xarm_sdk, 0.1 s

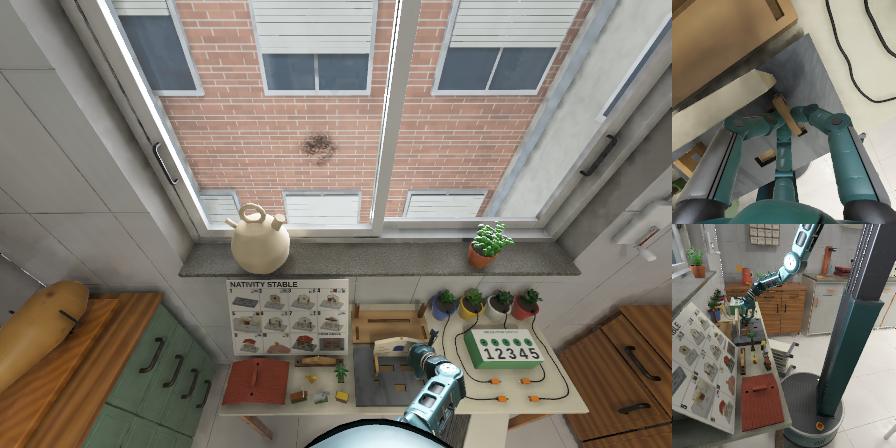R 496 -93 63, 23 -4 -97, -58 -81 -10, 3, tips 0 -6 150, 15 9 152, -5 3 151. Base. Head 25 43. Camera 105 35 999, 66 31 -68, 42 -91 0
arm.set_servo_cartesian([496.2, -93.5, 62.6, -174.0, -12.2, -36.7])
arm.set_gripper_position(18)
arm.move_thumb(0.0, -6.4, 149.7)
arm.move_index(14.9, 8.6, 152.0)
arm.move_middle(-5.1, 2.9, 150.9)
base.move(0.0, 0.0, 0.0)
head.move(25.1, 43.0)

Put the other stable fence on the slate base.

arm.set_servo_cartesian([496.0, -93.4, 60.2, -174.0, -12.3, -36.6])
arm.set_gripper_position(144)
arm.move_thumb(0.0, 14.4, 135.0)
arm.move_index(-18.4, -10.2, 126.0)
arm.move_middle(23.7, -13.7, 124.0)
